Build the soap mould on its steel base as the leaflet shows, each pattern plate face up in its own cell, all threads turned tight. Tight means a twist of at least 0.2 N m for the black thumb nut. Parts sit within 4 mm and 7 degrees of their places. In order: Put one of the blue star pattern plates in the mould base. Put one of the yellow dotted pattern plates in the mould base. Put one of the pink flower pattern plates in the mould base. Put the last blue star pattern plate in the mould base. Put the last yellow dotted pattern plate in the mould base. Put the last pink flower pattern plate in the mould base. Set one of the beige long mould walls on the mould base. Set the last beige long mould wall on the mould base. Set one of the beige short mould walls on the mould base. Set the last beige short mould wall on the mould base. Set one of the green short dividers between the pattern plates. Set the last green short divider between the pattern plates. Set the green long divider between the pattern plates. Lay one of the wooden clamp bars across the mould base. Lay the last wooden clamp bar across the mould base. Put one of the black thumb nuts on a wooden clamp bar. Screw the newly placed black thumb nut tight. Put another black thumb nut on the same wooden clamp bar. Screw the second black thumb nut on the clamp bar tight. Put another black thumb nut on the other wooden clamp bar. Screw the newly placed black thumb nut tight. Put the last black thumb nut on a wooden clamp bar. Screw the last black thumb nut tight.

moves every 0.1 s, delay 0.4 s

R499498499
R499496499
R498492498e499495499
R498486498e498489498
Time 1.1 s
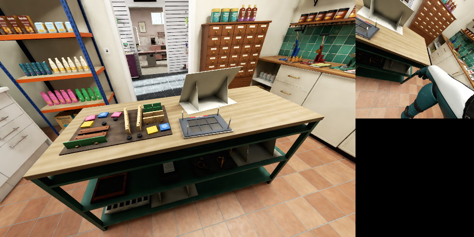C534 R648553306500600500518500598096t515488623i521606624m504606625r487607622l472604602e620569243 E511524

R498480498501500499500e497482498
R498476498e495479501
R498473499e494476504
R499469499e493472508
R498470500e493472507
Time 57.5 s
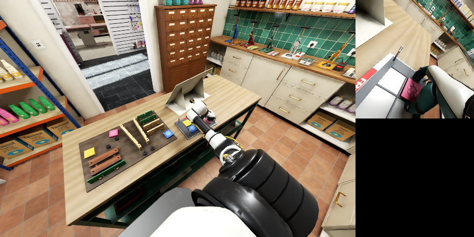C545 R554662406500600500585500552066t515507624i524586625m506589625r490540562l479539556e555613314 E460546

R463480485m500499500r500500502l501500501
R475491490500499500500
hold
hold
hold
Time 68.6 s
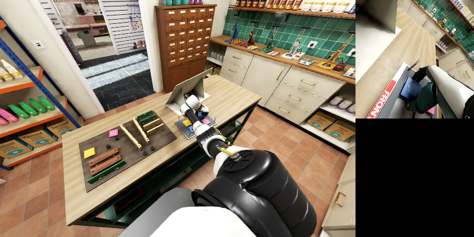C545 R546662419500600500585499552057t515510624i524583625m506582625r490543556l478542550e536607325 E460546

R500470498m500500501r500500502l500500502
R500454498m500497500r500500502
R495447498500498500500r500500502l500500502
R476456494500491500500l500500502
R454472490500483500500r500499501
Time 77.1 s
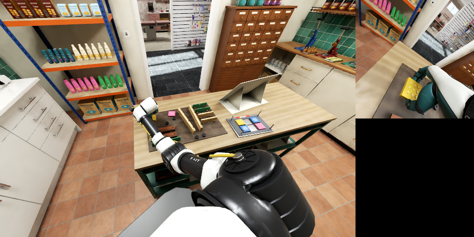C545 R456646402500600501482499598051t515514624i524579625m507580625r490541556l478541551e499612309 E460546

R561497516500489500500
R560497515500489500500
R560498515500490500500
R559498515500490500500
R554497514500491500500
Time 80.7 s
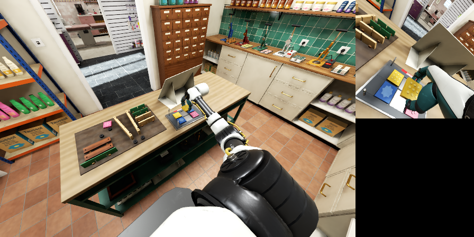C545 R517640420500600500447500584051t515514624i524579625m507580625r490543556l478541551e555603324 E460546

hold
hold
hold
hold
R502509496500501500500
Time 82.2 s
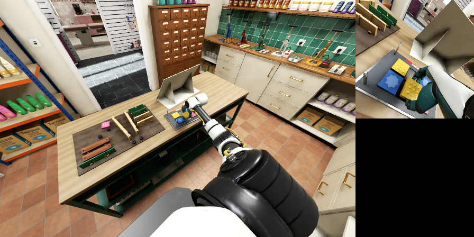C545 R519657418500600500447500585051t515514624i524579625m507580625r490543556l478541551e553607321 E460546

R500498499
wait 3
R500498499
R500500500
R500504500
R499508499500499500500
R499508498
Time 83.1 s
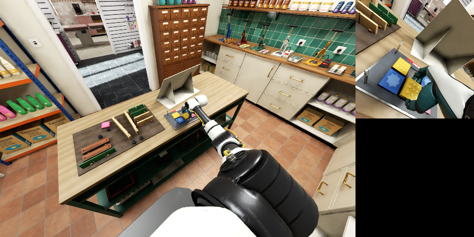C545 R519658418500600500448500585051t516514624i524580625m507580625r490543556l478541550e553608321 E460546

R499505499
R500502499
Rt500515498
hold
hold
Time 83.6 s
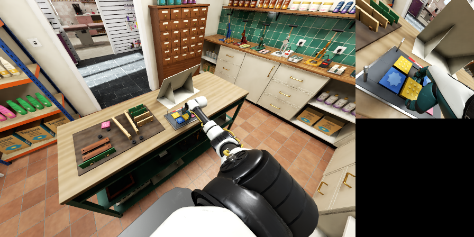C545 R519662419500600500447500585051t516514624i524580625m507580625r490543556l478541550e551608321 E460546

hold
R500498497
Rt500511499i499494500m499495499
Rt500504500i500498500m500498500
Rt500499500i500501500m500501500
Rt500497500i500503500m500503500
Rt500495500i500505500m500505500
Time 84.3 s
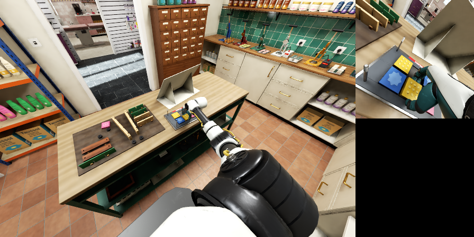C545 R519662419500600500447500585051t516514624i524580625m507580625r490543556l478541550e551609321 E460546

Rt500494500i500506500m500507500r500498504l500499501
Rt500496500i500504500m500505500r500499504l500498505
Rt500499500m500502500r500498507l500499504
R500496499l501499506
R500486498m500499500r500500504
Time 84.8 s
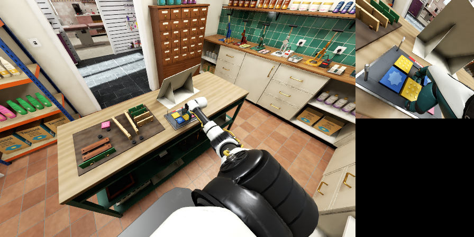C545 R519663418500600500447500585060t516509624i524584625m507584625r490543556l478541551e551609321 E460546

R500473498r500500502l501500504
R500459499r500500502l500500502
R497452498500501500500
R482456495500506500500r500500501
R465468492500513500500
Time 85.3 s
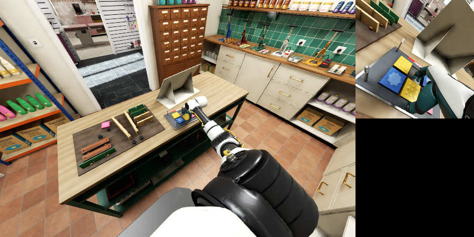C545 R519658418500600500447500585065t515507624i524587625m507587625r490541564l479539558e553608321 E460546

R449483489500518500500
R440492488500521500500
R437498487500522500500
R439498487500522500500
R444499488500520500500
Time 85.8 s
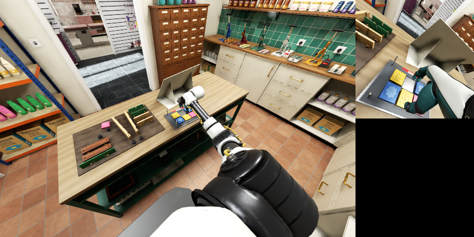C545 R510642417500600500457500590065t515507624i524587625m507587625r490541566l479539559e552607322 E460546

R453498489500517500500
R464498492500512500500
R476498494500508499500
R488499496500504499500
R495498497500502500500
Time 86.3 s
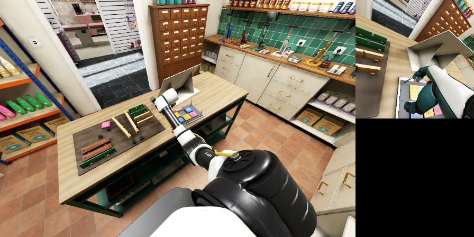C545 R482641411499600500491500600065t515507624i524587625m507587625r490541566l479539559e521614317 E460546

hold
hold
hold
B502501502
B508504510
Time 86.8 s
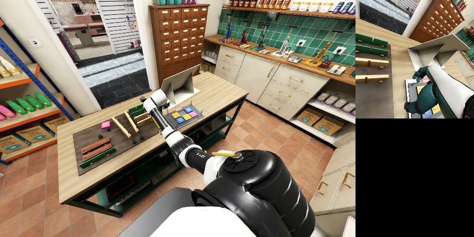C545 R474641410500600500502500600065t515507624i524587625m507587625r490541566l479539559e508612315 E460546

R499499499 B517509521
B526514533
B534519542
B540523550
B543525554
B544525556
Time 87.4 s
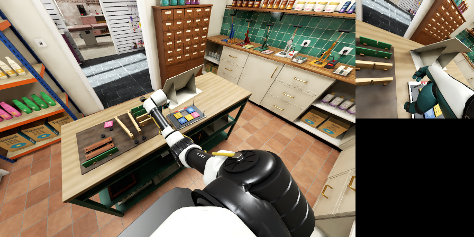C545 R473640410499600500502500600065t515507624i524587625m507587625r490541566l479539559e506612316 E460546

B543525556
B540523553
B536520546
B530517538
B523513529
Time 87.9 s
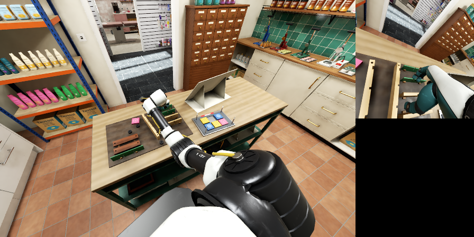C545 R473641409500600500502500600065t515507624i524587625m507587625r490541566l479539559e504612316 E460546

B514507518
hold
hold
hold
hold
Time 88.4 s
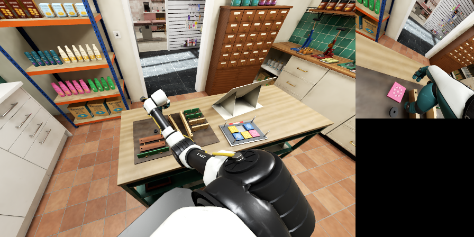C545 R475641409500600500502500600065t515507624i524587625m507587625r490541566l479539559e510612314 E460546

hold
hold
hold
hold
hold
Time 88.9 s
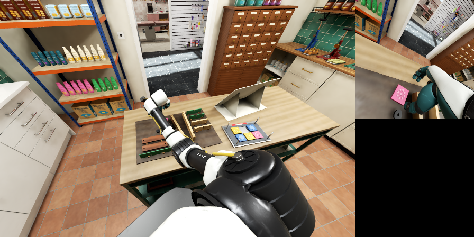C545 R473641410500600500502500600065t515507624i524587625m507587625r490541566l479539559e507612315 E460546

R501508498
R501519499
R502529499
R502530500
R503527499
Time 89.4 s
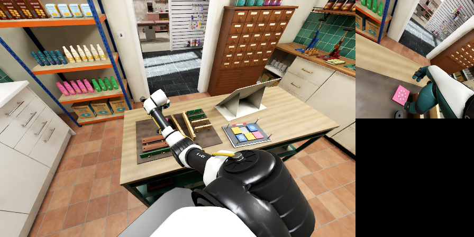C545 R474641410500600500502500600065t515507624i524587625m507587625r490541566l479539559e508612315 E460546

R502519498501501500500
R501509498
hold
hold
hold
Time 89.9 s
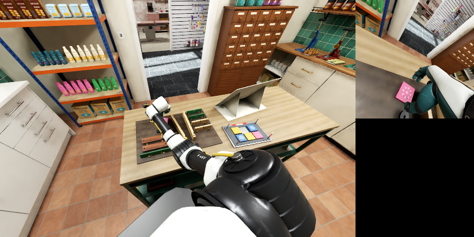C545 R475654410500600500502500600065t515507624i524587625m507587625r490541566l479539559e509614313 E460546

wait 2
R500506499
R500515499
R500519498499499500500
R500515499
R500507499
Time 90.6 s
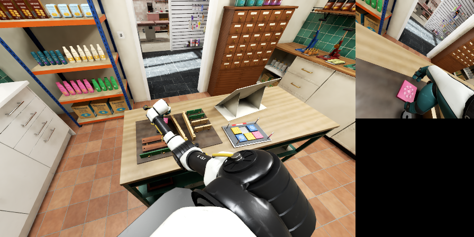C545 R475657410500600500502500600065t515507624i524587625m507587625r490541566l479539559e510614313 E460546

hold
hold
Rt500506500i500494500m500494500
Rt500502500i500499500m500499500
Rt500507500i499497500m500497500r500500499l500500499
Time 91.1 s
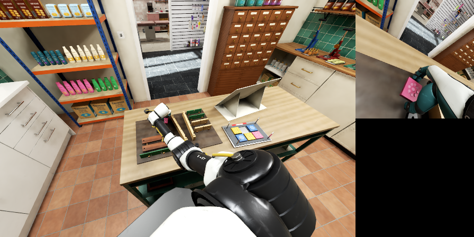C545 R475664410500600500502501600065t515507624i524587625m507587625r490541566l479539559e509614313 E460546

Rt499504500i500495500m500495500r500500501l501500500
Rt499504500i500495500m500495500r500500501
Rt500499500i500495500m499500500l500500501
Rt500505500i500499500m500499500
Rt501511499i499497500m500496499r500500497l500500498
Rt501517498i499495500m500493499
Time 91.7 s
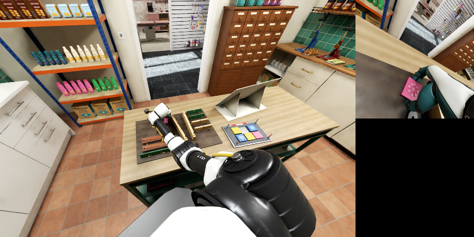C545 R475664410500600500502500600054t515513625i524582626m507582625r490540565l479539559e509614313 E460546

Rt501515498i499494499r500500497l501500497
Rt501515498i500492499m500492499r500500497l501501497
Rm500491498
Rr500500497l500500498
Rr500500497l500500498
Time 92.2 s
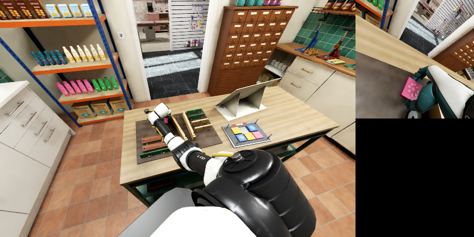C545 R475664410500600500502500600052t515514624i523581626m506581625r490541564l479539558e509614313 E460546

hold
Rr500501497l500501498
R500494499
R500485499
R500473499r499501499l500501499
R500461499
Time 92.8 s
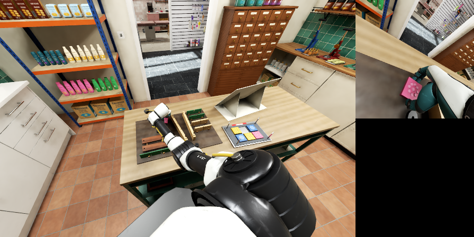C545 R475664410500600500502500600051t515514624i524581625m506581625r491540559l479540553e509614313 E460546

R503454497500499500500
R507450495500497500500r500501499l500500499
R520459487500491500500
R536475477500482500500
R549492469500476500500
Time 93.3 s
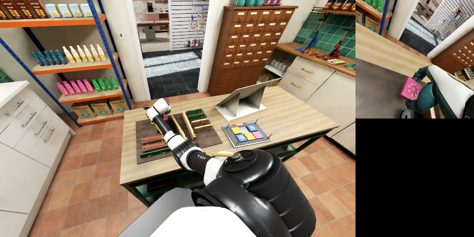C545 R475651410500600500501500600051t515514624i524580625m506581625r490542557l478542552e510614313 E460546

R554497466500473500500
R550498468500474500500
R545499471499476500500
R535499476499481500500
R524499482499487500500
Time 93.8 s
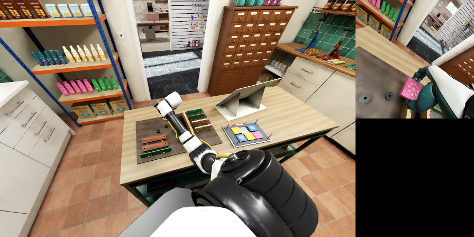C545 R492640400500600501473499596051t515514624i524580625m506581625r490543556l478541551e537619310 E460546

R514499488499492500500
R506499494499496500500
hold
hold
hold
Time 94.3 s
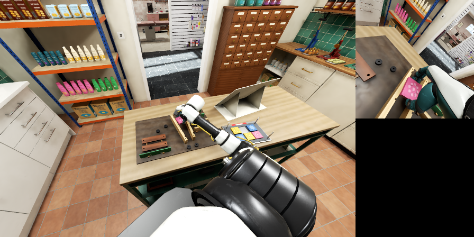C545 R507640390500600501447500585051t515514624i524580625m506581625r490543556l478541551e569610309 E460546

hold
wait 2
R498499500
hold
hold
R499498499
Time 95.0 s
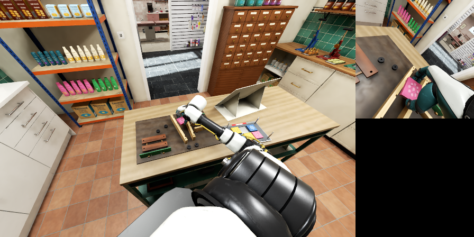C545 R508640389500600500445500583051t515514624i524580625m506581625r490543556l478541551e574606309 E460546

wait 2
B499497497
B498491491
Rt502515498m499492499 B496484484
B493478478
B491472472
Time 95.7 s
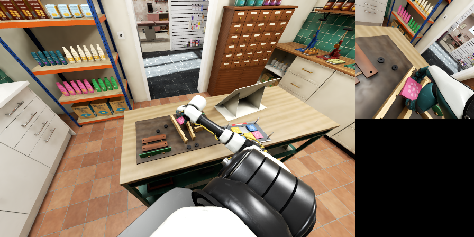C545 R508640389500600500445500583051t515514624i524580625m506581625r490543556l478541551e574607309 E460546

B490467468
B489462464
B488460460
B487458458
B486457458
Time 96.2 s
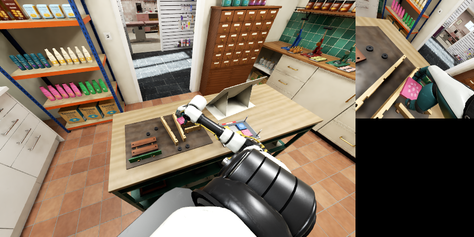C545 R509641389500600500445500583051t517514625i524581625m506580625r490543556l478541551e575606310 E460546

B486457458
B487459459
Rt500515498 B488461460
B489465465
B491469469
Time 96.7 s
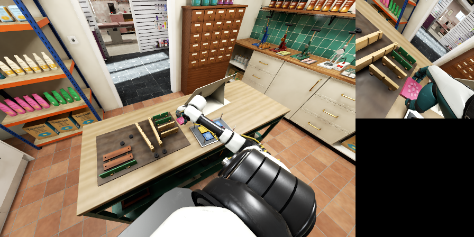C545 R508641389500600500445500584051t517514625i524581625m506580625r490543556l478541551e571607309 E460546

B492474475
B494480480
B496487487
B499494493
hold
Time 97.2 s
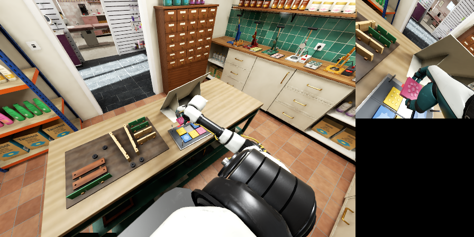C545 R507640389500600500445500583051t516514625i524581625m506580625r490543556l478541551e571607309 E460546

Rt499515498m501493499
hold
hold
hold
hold
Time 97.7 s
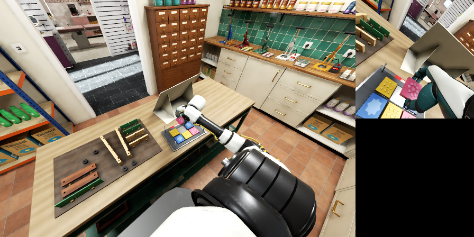C545 R507640389500600500445500583051t516514625i524581625m506580625r490543556l478541551e573607309 E460546

hold
hold
R498509503500501500500
R498521507
R498532506500501500500
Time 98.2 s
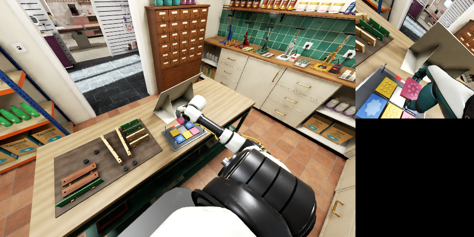C545 R508641389500600500445500583051t515514624i524580625m507581626r490543556l478541551e573607309 E460546

R499535503
R499531500t502515498i499492499m499492498
R500523499
R500511499
hold
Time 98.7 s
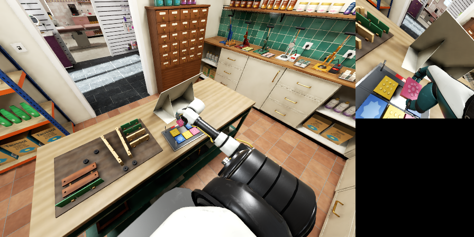C545 R508650391500600499446500584051t515514624i524580625m507581626r490543556l478541551e569611307 E460546

hold
R499498499
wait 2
R500500498504499502500
R500503497507498504500
R501507496507499504500
R500507497505500503500
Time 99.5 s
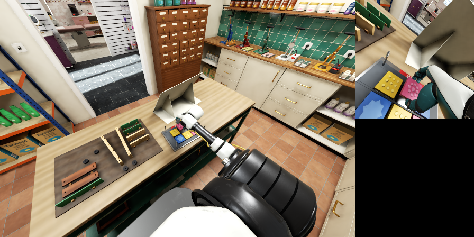C545 R508658391500600500446500584051t516514625i524580625m506580625r490543556l478541551e564616304 E460546

R500507498503500502500
R499504500
R499502500
Rt500511499i499495500m500494499
Rt500504500i500498500m500498500
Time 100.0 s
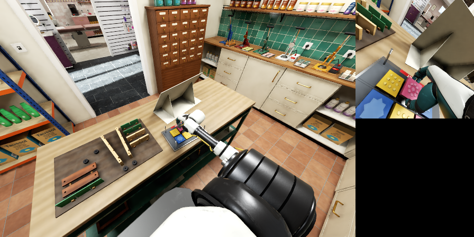C545 R508661391495600508445491583051t516514625i524580625m506580625r490543556l478541551e567616300 E460546

R500499499t500499500i500501500m500501500
Rt500497500i500503500m500503500
Rt500496500i500505500m500505500
hold
Rt500495500i500501500m500502500
